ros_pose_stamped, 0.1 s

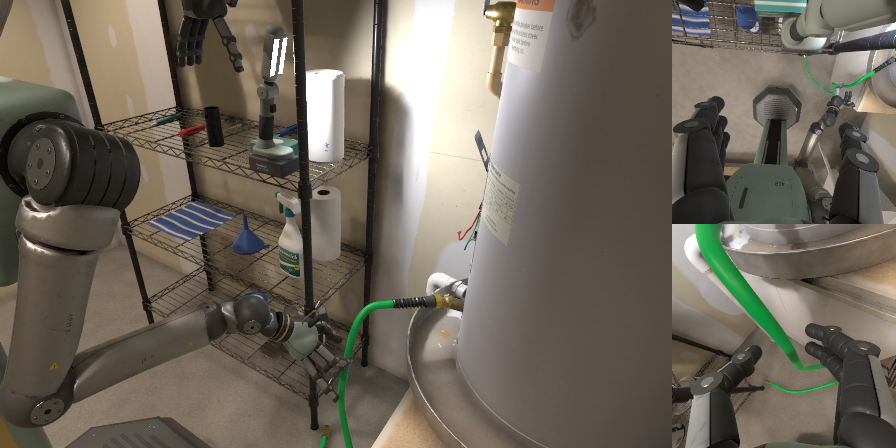R 404 -421 638, 59 -50 -63, -73 -66 -16, 50, tips 0 -35 145, 23 32 147, 0 32 147, -23 102 129. L 483 -46 1213, 0 0 -100, 0 -100 0, 126, tips 0 76 145, 23 -74 147, 0 -74 147, -23 -74 147. Camera -194 -815 1355, 73 49 -48, 55 -83 0
right_pose: {position: {x: 0.4036, y: -0.4213, z: 0.6385}, orientation: {x: 0.812, y: -0.397, z: 0.414, w: 0.105}}
right_gripper: {position: 0.0500}
right_thumb: {thumb_x: 0.0000, thumb_y: -0.0353, thumb_z: 0.1449}
right_index: {index_x: 0.0230, index_y: 0.0325, index_z: 0.1466}
right_middle: {middle_x: 0.0000, middle_y: 0.0324, middle_z: 0.1469}
right_ring: {ring_x: -0.0230, ring_y: 0.1023, ring_z: 0.1292}
left_pose: {position: {x: 0.4826, y: -0.0458, z: 1.2135}, orientation: {x: -1.000, y: 0.000, z: 0.001, w: 0.001}}
left_gripper: {position: 0.1261}
left_thumb: {thumb_x: 0.0000, thumb_y: 0.0757, thumb_z: 0.1449}
left_index: {index_x: 0.0230, index_y: -0.0741, index_z: 0.1465}
left_middle: {middle_x: 0.0000, middle_y: -0.0741, middle_z: 0.1465}
left_ring: {ring_x: -0.0230, ring_y: -0.0741, ring_z: 0.1465}

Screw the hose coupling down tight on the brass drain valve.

right_pose: {position: {x: 0.4136, y: -0.4221, z: 0.6823}, orientation: {x: 0.822, y: -0.377, z: 0.399, w: 0.151}}
right_gripper: {position: 0.0434}
right_thumb: {thumb_x: 0.0000, thumb_y: -0.0343, thumb_z: 0.1449}
right_index: {index_x: 0.0230, index_y: 0.0315, index_z: 0.1466}
right_middle: {middle_x: 0.0000, middle_y: 0.0314, middle_z: 0.1469}
right_ring: {ring_x: -0.0230, ring_y: 0.1033, ring_z: 0.1292}
left_pose: {position: {x: 0.4835, y: -0.0458, z: 1.2130}, orientation: {x: -1.000, y: 0.000, z: 0.001, w: 0.001}}
